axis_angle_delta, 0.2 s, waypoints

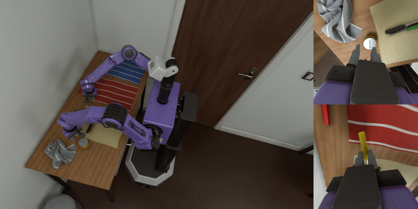R 555 -92 191, 5 -16 -99, -95 -33 0, 17. L 514 246 251, 0 0 -100, -52 -85 0, 35. Base. Camera 81 652 1365, 0 -58 -82, -97 -19 14

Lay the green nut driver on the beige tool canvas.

right position: -1.9 2.2 0.0; rotation: 0.00 0.00 -1.00 3.6; gripper: 1.1
left position: -0.1 0.1 0.0
base: 0.0 0.0 0.0
